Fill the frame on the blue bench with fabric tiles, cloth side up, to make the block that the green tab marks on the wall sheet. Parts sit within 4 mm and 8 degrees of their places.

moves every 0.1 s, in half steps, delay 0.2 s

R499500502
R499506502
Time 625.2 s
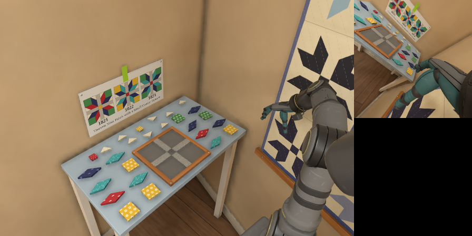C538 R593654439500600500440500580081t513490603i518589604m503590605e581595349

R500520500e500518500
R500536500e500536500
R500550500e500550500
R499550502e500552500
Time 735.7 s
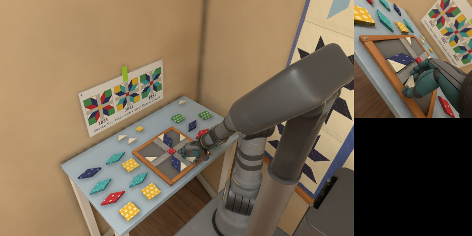C538 R519712447500600500416500554037t513516604i517566605m504565604e553606384

hold
hold
hold
R502490501
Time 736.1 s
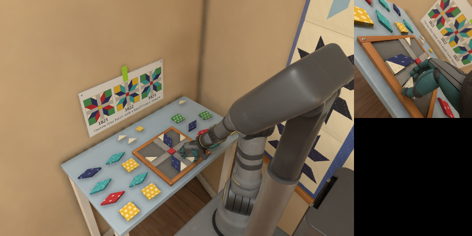C538 R518711447500600500416500554040t513514605i517566606m504566605e553606385

R507480504
R528480514
R548488524
R554502526
R545510518
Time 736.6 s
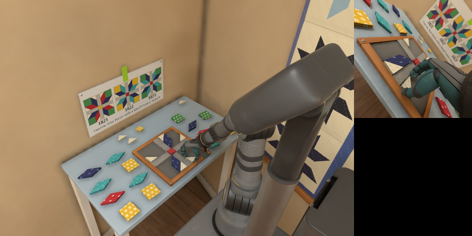C538 R519709448500600500416500554040t513514605i517566606m504566605e552606383

R526516510
R510518504
R500514500
hold
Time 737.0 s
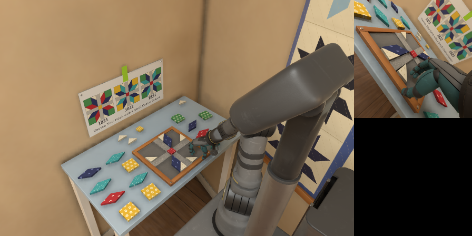C538 R528710451500600500416500554040t513514605i517566606m504566605e555606386

hold
hold
hold
R500500500
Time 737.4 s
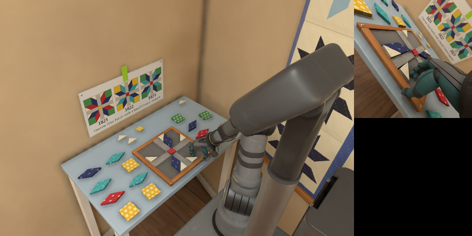C538 R528712451500600500416500554040t513514605i517566606m504566605e555607387

R500500497
R498500496
R498500493
R497500492
R497500492
hold
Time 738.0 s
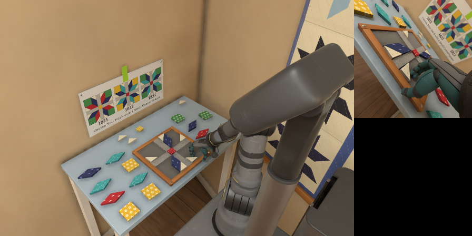C538 R527712450500600500416500554040t513514605i517566606m504566605e555607387

hold
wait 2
R500494503
R500488506
R500478506
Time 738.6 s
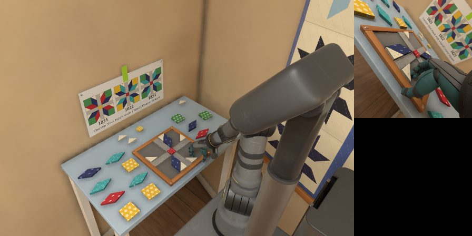C538 R527712449500600500416500554040t513514605i517566606m504566605e554606386

R502470504
R502470501
R500478500
R499488502
